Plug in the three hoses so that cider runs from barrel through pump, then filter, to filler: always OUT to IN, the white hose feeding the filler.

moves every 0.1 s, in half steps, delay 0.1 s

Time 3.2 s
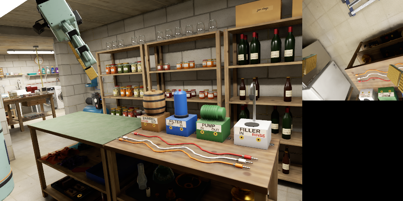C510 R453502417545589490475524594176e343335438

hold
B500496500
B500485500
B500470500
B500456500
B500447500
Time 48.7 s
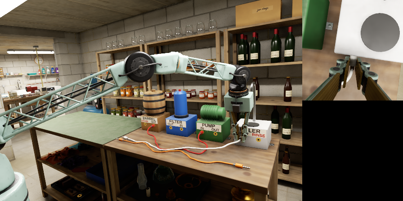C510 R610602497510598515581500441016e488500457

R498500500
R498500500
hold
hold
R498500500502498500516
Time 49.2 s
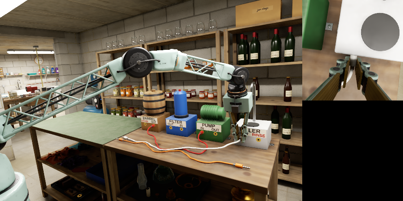C510 R610602497512598516580500440015e487497456

hold
hold
hold
hold
hold
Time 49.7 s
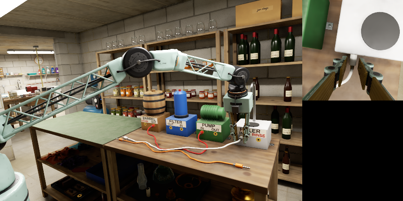C510 R610602497512598517581500441032e487496456

R492482501
R478452500
R455430505
R431434513500498500500
R411456526500492502500
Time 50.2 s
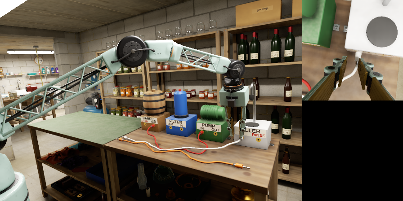C510 R603592497513598517581500441032e482486455

R399478534500488502500
R396498537497484504500
R394504541497480504500
R395502543497478504500
R397498544499478504500
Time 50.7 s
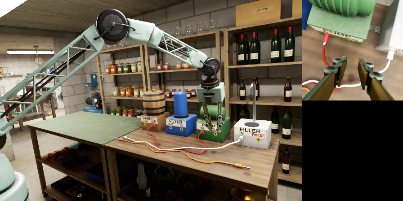C510 R576589507512598518588498452032e465460459

R397496544499478506500
R397496546499478506500
R399496548497478504500
R399494546497478504500
R399496548499478506500
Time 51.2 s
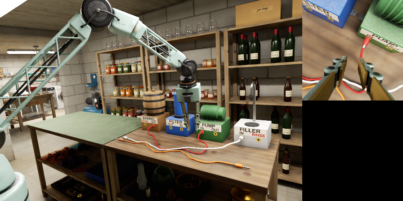C510 R549588519508598519595498470032e450445464

R399498548499478506500
R399500548499478504500
R399500548499478504500
R401500548499478504500
R400502550499478504500
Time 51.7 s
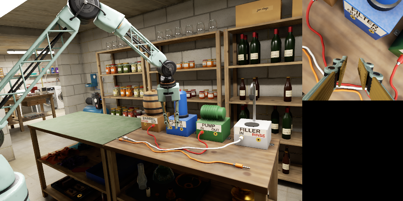C510 R522587531504598519599498489032e436435470

R398502550499478504500
R400504550499478504500
R400506550499478504500
R400506550499480504500
R400508550499480504500
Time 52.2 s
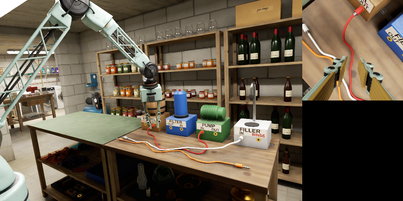C510 R495588544500598519600498508032e423428477

R401508548499478504500
R400510550501478504500
R400512550501478504500
R403512549499480504500
R403514549499484504500
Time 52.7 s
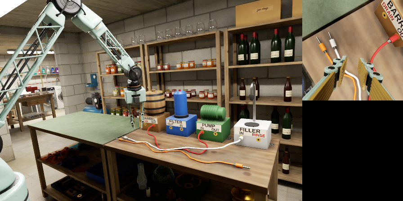C510 R469591557496598517596499527032e411425485

R410516544502488502500
R423516538502492502500
R447512526
R475506514
hold
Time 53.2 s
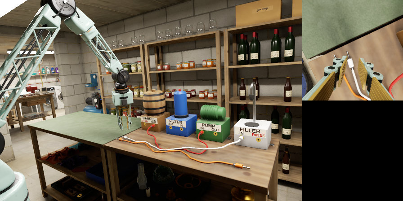C510 R449595567495599516594499534032e402424492

hold
hold
hold
R505508493500484500492
R510518488500468500500
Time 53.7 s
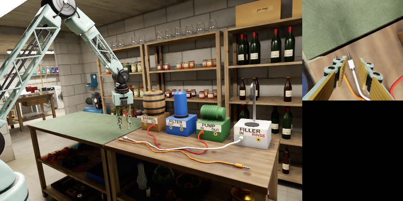C510 R449595566494598517594500535032e402424492

R513524486500462500500
R511522486500464500500
R509520483500464500500
R509524485500466500500
R503536492500478500500
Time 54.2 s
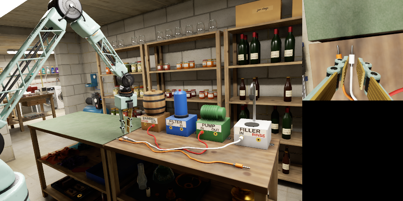C510 R452600562489598514576500565024e408428494

R498546500
R495542503
R497528504500500500500
R498514502
hold
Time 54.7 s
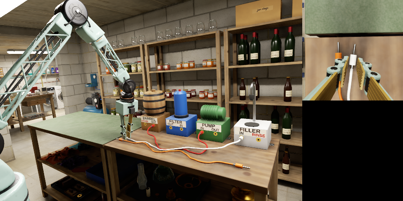C510 R452610562487598513572500570024e413433498

hold
R500500500500500500476
R500502500
hold
hold
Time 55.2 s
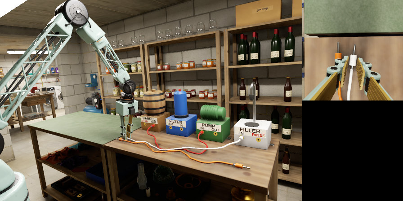C510 R452610562487598513572500570020e413434499

hold
hold
hold
hold
R507472497500502500500
R515444496500504500500
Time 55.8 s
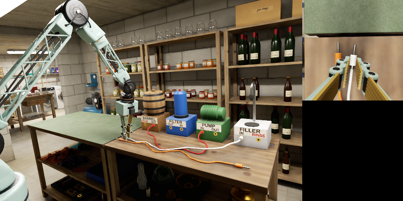C510 R452610562487598513572500569016e413434499

R528432492500516500500
R540444492500528500500
R546462490500536500500
R550476490500538500500
R552486491498538500500
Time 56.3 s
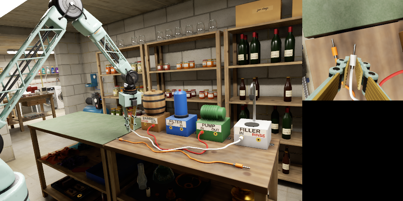C510 R461596560490598516585500552016e411427491

R554484491498538500500
R555484489500538498500
R557486487500538498500
R557488487500538498500
R559492488498538498500
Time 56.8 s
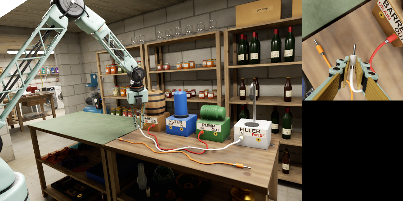C510 R475592557495598518598501520016e414427486

R557496487498538498500
R557498487501538496500
R559500488501538496500
R559502488500538498500
R559508490498536498500
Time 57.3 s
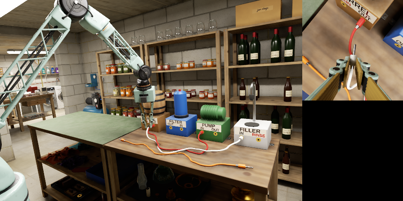C510 R491591554502598519599501484016e419429484

R559510490498536498500
R557512489498538498500
R558514493500538498500
R557522499500536498500
R558528506501534496500
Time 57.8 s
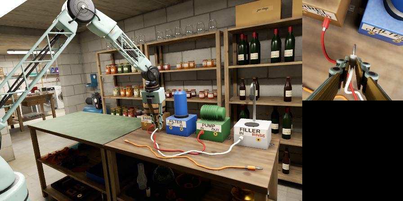C510 R506594552507598516588501452016e426434484

R547528512499522496500
R534526516499510496500
R516514511
R505506505500502498500
hold
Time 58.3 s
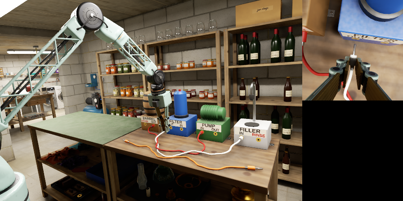C510 R515600554510598514580500440016e433442489

hold
R505500507
R511498516
R514500523
R514500523
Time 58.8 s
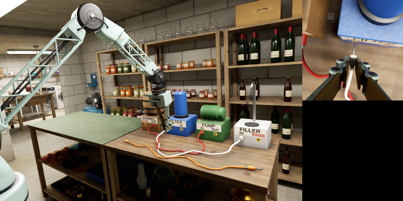C510 R517600556511598514580500440016e433442490

R517502521502500498500
R515500521
R515498519
R517498521
R515498521
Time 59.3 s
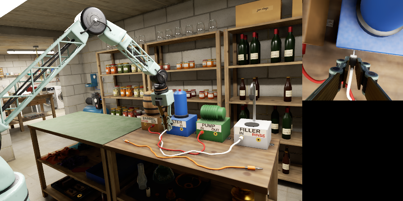C510 R520600561510599513580500440016e435446492

R518498523503500496500
R522498526
R523498530
R520498526
R518498525
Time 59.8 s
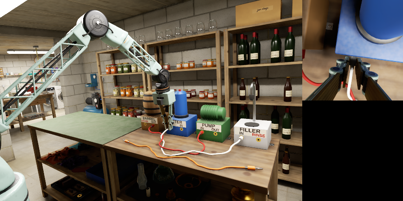C510 R522600563509599512580500440016e437449494

R518498523
hold
R512498514
R505498505
R500498500
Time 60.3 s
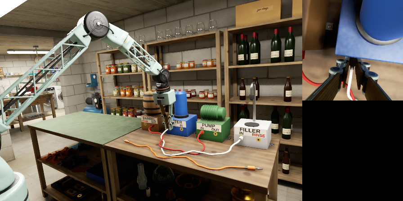C510 R522600564509599512580500440016e437450495

R498498498
R496498497
hold
hold
R496498497500500500516
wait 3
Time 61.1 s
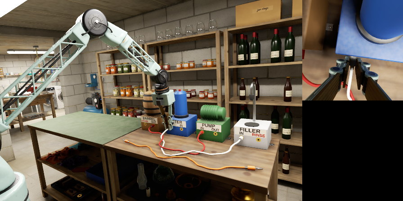C510 R522600563511598514580500440017e436447494

hold
hold
R502486490
R504458474
R513442449502504500500
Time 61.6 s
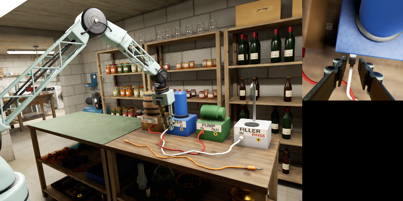C510 R522598562511598514580499440032e436447493

R527450425502510500500
R540472409500520502500
R546484408498530502500
R547492411498536502500
R549496411498538502500
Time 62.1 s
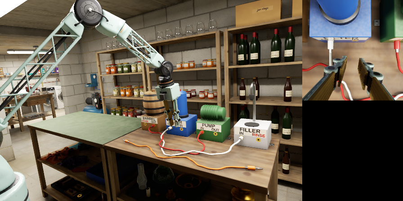C510 R530588541513598513569500427032e435439480

R551496411498538502500
R551494413498538500500
R553496414496538499500
R553496414496538499500
R553498414496536499500
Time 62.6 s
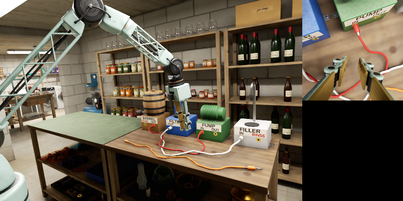C510 R544587518515599508540501408032e441439470

R553500414498536500500
R555502416498538500500
R555504414496538499500
R553502414496538499500
R555504416498538498500
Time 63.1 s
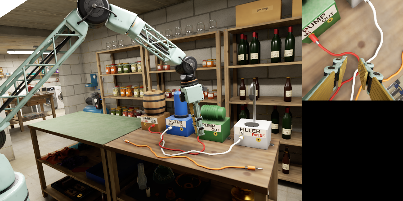C510 R558587495516599502507501400032e449442460

R555508414498538498500
R555508416498536498500
R557506416498536500500
R555508416498538500500
R557512416496538499500
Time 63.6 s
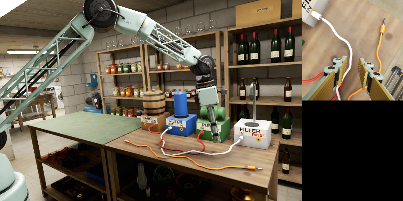C510 R572588472514599497473501404032e458448451

R555512416496538497500
R557516416498534498500
R555518414498532498500
R552520419498524498500
R542518432498514498500
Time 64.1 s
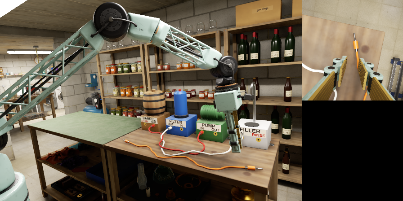C510 R587592450512599492443500418032e469460441

R530512452498506498500
R513508480
hold
R500498502
R500500500498500498500
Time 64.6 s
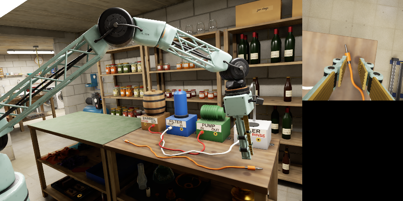C510 R592595442512599491440500420032e474466436

R500500500
hold
hold
R501508504500488500500
R503518509500474500500
